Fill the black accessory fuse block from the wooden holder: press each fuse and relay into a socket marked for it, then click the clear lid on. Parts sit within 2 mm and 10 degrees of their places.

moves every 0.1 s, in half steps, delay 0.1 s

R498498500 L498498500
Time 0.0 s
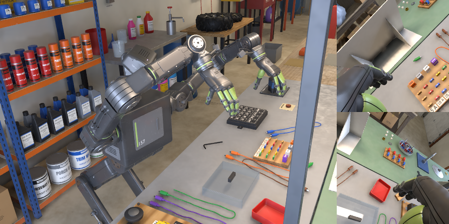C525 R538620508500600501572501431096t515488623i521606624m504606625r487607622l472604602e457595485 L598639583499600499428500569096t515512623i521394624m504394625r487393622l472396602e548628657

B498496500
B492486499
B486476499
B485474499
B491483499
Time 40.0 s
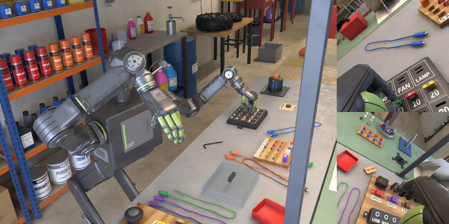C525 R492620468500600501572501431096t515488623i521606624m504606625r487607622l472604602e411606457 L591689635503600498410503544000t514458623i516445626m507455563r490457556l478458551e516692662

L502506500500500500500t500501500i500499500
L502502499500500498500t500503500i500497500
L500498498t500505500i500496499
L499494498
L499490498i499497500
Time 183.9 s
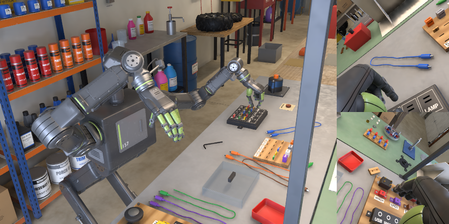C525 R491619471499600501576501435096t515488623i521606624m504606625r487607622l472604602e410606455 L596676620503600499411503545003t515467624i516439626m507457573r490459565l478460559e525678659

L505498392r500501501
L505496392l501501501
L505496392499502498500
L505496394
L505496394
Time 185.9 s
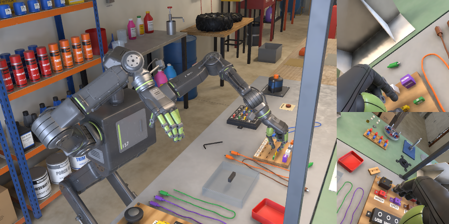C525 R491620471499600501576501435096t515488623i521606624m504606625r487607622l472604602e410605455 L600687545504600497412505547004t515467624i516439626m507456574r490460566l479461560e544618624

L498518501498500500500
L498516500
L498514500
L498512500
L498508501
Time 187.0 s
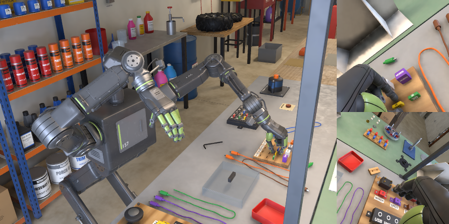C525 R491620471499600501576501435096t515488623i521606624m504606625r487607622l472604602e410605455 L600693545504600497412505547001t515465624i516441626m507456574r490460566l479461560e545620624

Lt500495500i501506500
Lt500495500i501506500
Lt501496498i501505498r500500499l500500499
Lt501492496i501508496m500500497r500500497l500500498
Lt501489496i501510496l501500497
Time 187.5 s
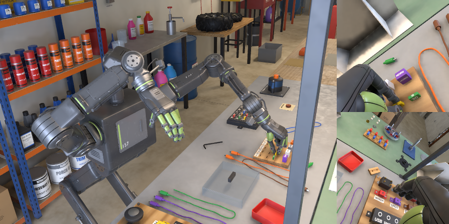C525 R491620471499600501576501435096t515488623i521606624m504606625r487607622l472604602e410605455 L600693545504600497412505547000t515462625i516446626m507456574r490460566l479461559e545620624

Lm500500497r500500497
Lm500500497r500500497l501499497
Li502510496m500500497r500500497
Lm500500497r500500497l500500498
L496496501m500500497r500500497l500500498
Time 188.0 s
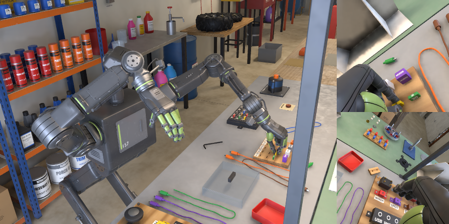C525 R491620471499600501576501435096t515488623i521606624m504606625r487607622l472604602e410605455 L600693545504600497412505547000t515461624i516446626m507456569r490460561l479460555e545620624

hold
Lm500500497r500499497l500499498
hold
L498498500m500500497l500499498
L498494500
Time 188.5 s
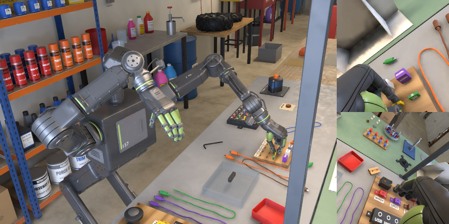C525 R491620471499600501576501435096t515488623i521606624m504606625r487607622l472604602e410605455 L600693545504600497412505547000t515461624i517446625m507456565r490459557l479460552e545620624

L498486500t502491497m500499498r499499499l500499499
L497470503
L494452509
L490440526r500498499
L481438555
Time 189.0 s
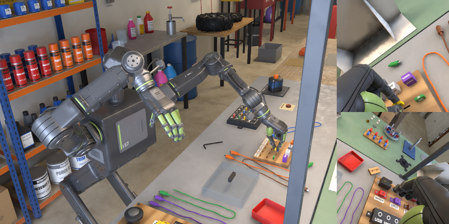C525 R491620470499600501576501435096t515488623i521606624m504606625r487607622l472604602e410605455 L599684548504600496412506547000t515461624i517446625m507455563r490458556l478458551e542618628

L474448582
L473464596
L471482602
L471494604501500502500e470614590
L469498602
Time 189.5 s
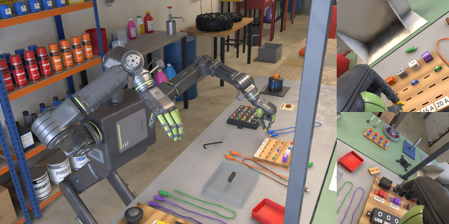C525 R491619471499600501576501435096t515488623i521606624m504606625r487607622l472604602e410605455 L593676573505600496412506546000t515461624i517446625m507455563r490457556l478458551e533635654

L469500595
L467502593e485680505
L468502597e475642494
L469502604e469606493
L469500604
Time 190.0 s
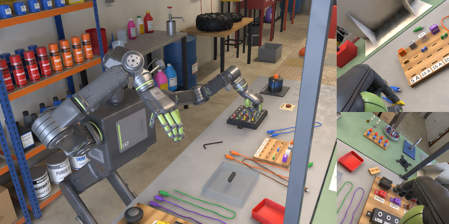C525 R491620471499600501576501435096t515488623i521606624m504606625r487607622l472604602e410606455 L586676596505600495412506546000t515461624i517446625m507455563r490457556l478458551e528673658

L469502604503500503500e465556502
L471504604e455532518
L471508602e443516534
L469514602e436512536
L473524588e434510534
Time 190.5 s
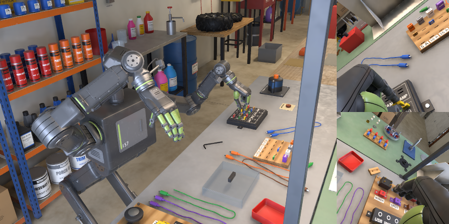C525 R491619471499600501576501435096t515488623i521606624m504606625r487607622l472604602e410605455 L577678627504600497412505546000t515461624i517446625m507455563r490457556l478458551e513688662

L481534561e438510526
L490536535e455510516
L497528512
L500516500
hold
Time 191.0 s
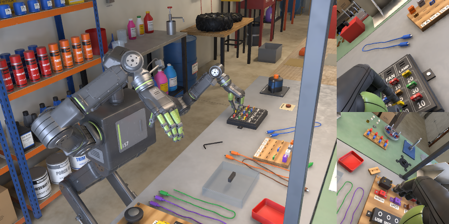C525 R490619471499600501576501435096t515488623i521606624m504606625r487607622l472604602e410606455 L575686636504600497411505546000t515461624i517446625m507455563r490457556l478458551e503691666

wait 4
L500498498
L501498496
hold
L500498498t502490497i501509497
hold
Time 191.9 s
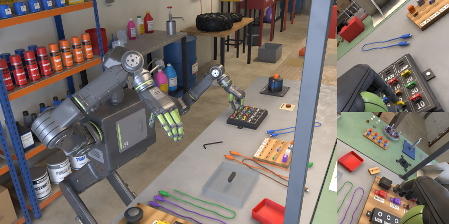C525 R491619471499600501576501435096t515488623i521606624m504606625r487607622l472604602e410606455 L575686636504600497411505546000t515461624i517446625m507455563r490457556l478458551e503691666

hold
L498500500499496496500
L496502501499494494500
L496502499499496494500
L499502498
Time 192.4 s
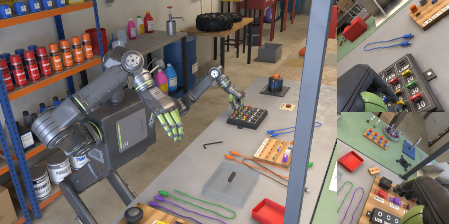C525 R491619471499600501576501435096t515488623i521606624m504606625r487607622l472604602e410606455 L575687636507600497410507544000t515460624i516445626m507455563r490457556l478458551e501693665

L499504498500498500500
L500506500
L500504500
hold
L499502498
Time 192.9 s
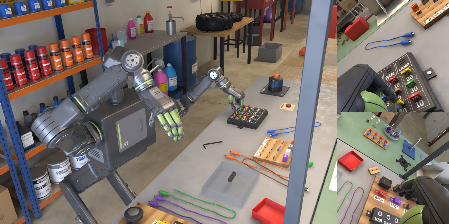C525 R490619471499600501576501435096t515488623i521606624m504606625r487607622l472604602e410606455 L575688636508600497410508543000t515460624i516445626m507455563r490457556l478458551e501694665

hold
Lt502488495i502513495
L498504500501500504500t503478490i504523489m500500501r500500501l501500501
L498506501502500507500t505468483i507533481
L498508501504500509500
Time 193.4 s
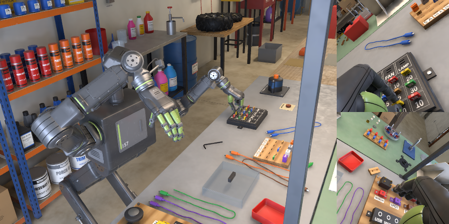C525 R490619471499600501576501435096t515488623i521606624m504606625r487607622l472604602e410605455 L575688636506600497410507543000t515459624i517445626m507455563r490457556l478458551e501693665

L496512499504500507500i506533481
L496514501503500505500m500500499r500500499l500500499
L496516501501500504500
L495520503
L495522503
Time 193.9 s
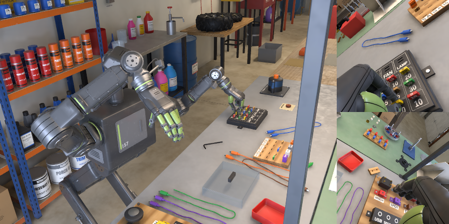C525 R490619471500600501576501435096t515488623i521606624m504606625r487607622l472604602e410605455 L575689636503600499410503543000t515458623i516445626m507455563r490457556l478458551e502693665

L498522501
hold
hold
hold
L498512500501502502500t502483492i503520491
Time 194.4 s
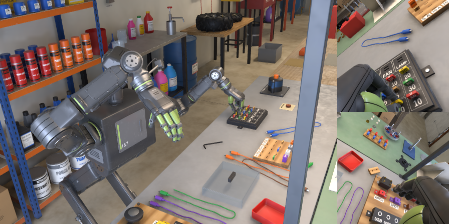C525 R490619471500600501576501435096t515488623i521606624m504606625r487607622l472604602e410605455 L575689636503600499410504543000t515458623i516445626m507455563r490457556l478458551e501693665

L500506498500502500500t500498499i500502499
L500502498t500502500i499498500
L499496498500500500500t499505500i497497499
Lt500506500i499496499m500500502r500501502l500501501
L500492498t500507501i498496499m500501505r500501504l500501503
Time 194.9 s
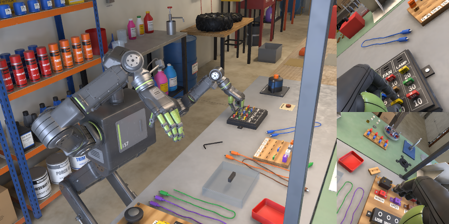C525 R491619471499600501576501435096t515488623i521606624m504606625r487607622l472604602e410605455 L575689636504600499410504543000t515461623i517441626m507455563r490457556l478458551e502693665

L499486496i499498500m500501504l500501503
L499478496m500501507r500501506l501501506
L505462489m499500504l500500504
L512450474m499499504r500501505l500500503
L528450445m500500502r500500502l500500502
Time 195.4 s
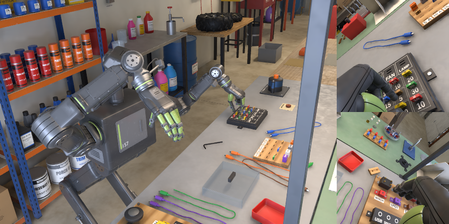C525 R490619471499600501576501435096t515488623i521606624m504606625r487607622l472604602e410606455 L576683635504600499410504543004t515467624i516439625m506456571r490459563l478460557e507688666

L542460420m500500502r500500502
L551474405500502498500m500500502
L554486402m500500502
L555492400l501501501e547424493
L555496400499502498500
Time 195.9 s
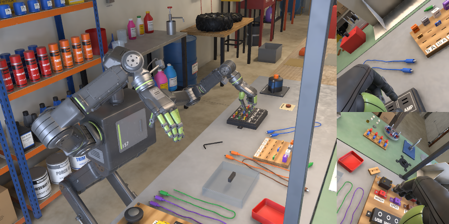C525 R491619471499600501576501435096t515488623i521606624m504606625r487607622l472604602e410605455 L588676612504600499411504545005t515467624i516439625m506456574r490459566l478460559e522670664

L552498401
L552498401498502500500
L553500400
L553502400499502498500
L552510401e547422431
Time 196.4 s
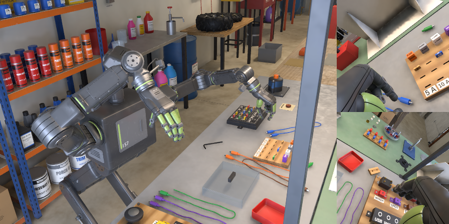C525 R491619471499600501576501435096t515488623i521606624m504606625r487607622l472604602e410605455 L603676585503600499411503546004t515467624i516439625m506456574r490459566l479461560e535643654

L549520407497502497500
L538536429
L525542457
L509536480
L499522494
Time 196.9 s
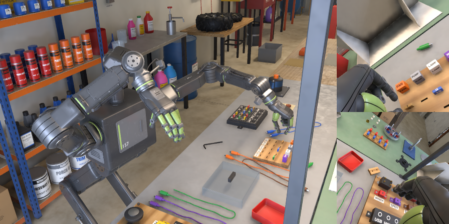C525 R491620471499600501576501435096t515488623i521606624m504606625r487607622l472604602e410605455 L613685567504600498412504547004t515467624i516439625m506456574r490459566l479461560e543635640

hold
L498500501
hold
hold
L498498500
hold
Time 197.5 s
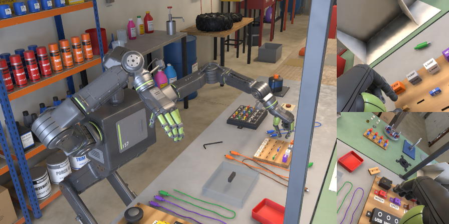C525 R491620471499600501576501435096t515488623i521606624m504606625r487607622l472604602e410605455 L613687567504600497412505547004t515467624i516439625m506456574r490459566l479461560e543635640

L496498501
hold
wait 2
L498504501
L500510502500500502500
L500516502
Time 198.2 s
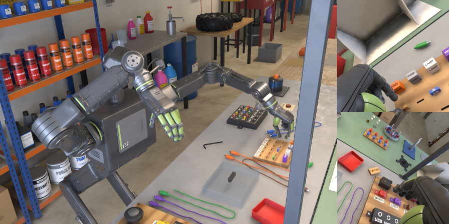C525 R491620471499600501576501435096t515488623i521606624m504606625r487607622l472604602e410605455 L613687567504600497412505547004t515467624i516439625m506456574r490459566l479461560e543635640

L498516500
L496514499
L496510499
L498506500
L498504500
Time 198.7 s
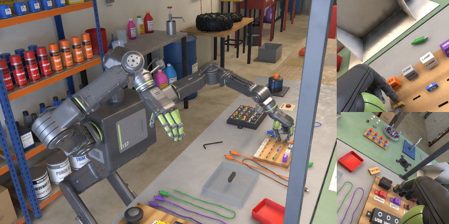C525 R491620471499600501576501435096t515488623i521606624m504606625r487607622l472604602e410605455 L613692567503600497412504547004t515467624i516439625m506456574r490459566l479461560e543636640

hold
hold
Lt500496500i500504500
hold
Li500505500
